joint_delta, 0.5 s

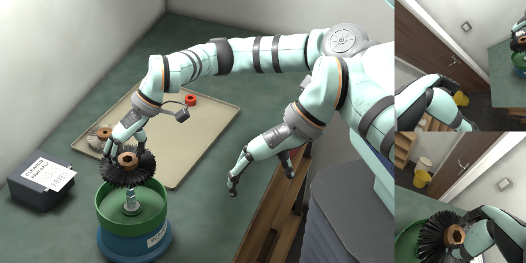R joints 61 49 -33 99 85 -103 67, 564 -187 250, 0 -1 -100, 98 22 0, 36, tips 13 16 104, 17 65 105, 3 65 105. L joints 127 73 -82 119 127 -101 106, 407 136 445, 0 0 -100, -100 0 0, 81, tips 13 10 103, 18 -89 104, 3 -90 105. Torso joints 312. Base. Camera 721 784 1147, -23 -73 -64, -95 30 0

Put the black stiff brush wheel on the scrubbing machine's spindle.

R438482487502419566468485t502525493i499483496m501492498
